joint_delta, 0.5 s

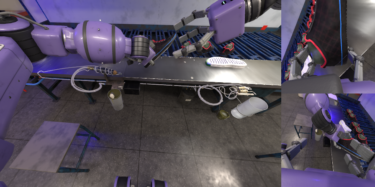R joints 110 96 -59 116 -48 49 -42, 578 -93 276, 24 77 -59, 97 -20 13, 128. L joints 119 58 -84 108 -145 67 -134, 760 12 120, 81 -10 -58, -46 -71 -53, 100. Torso joints 304. Camera 213 6 423, 64 5 -77, 8 -100 0

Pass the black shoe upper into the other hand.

R554437498377463671483500 L504458466504396543495490
